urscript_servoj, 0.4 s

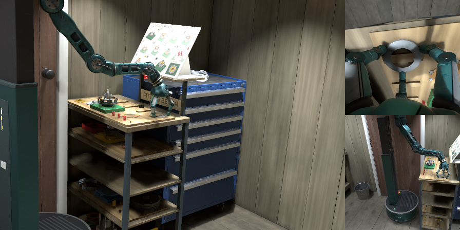R joints 29 31 62 -11 -54 -162, 539 -279 867, 0 0 -100, -72 69 0, 84, tips 0 -50 152, 44 25 152, -44 25 152. Torso joints 762. Base. Camera -1072 -1739 1395, 74 63 -24, 66 -75 6
servoj([0.5125, 0.5387, 1.0742, -0.1992, -0.9391, -2.8314])
rq_move(111)
set_thumb([0.000, -0.050, 0.152])
set_index([0.044, 0.025, 0.152])
set_middle([-0.044, 0.025, 0.152])
set_torso([0.762])
set_base([0.000, 0.000, 0.0000])

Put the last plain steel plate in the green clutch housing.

servoj([0.4618, 0.4223, 1.3899, -0.2122, -1.1416, -2.8211])
rq_move(136)
set_thumb([0.000, -0.030, 0.148])
set_index([0.017, 0.010, 0.146])
set_middle([-0.018, 0.010, 0.145])
set_base([0.000, 0.000, 0.0001])
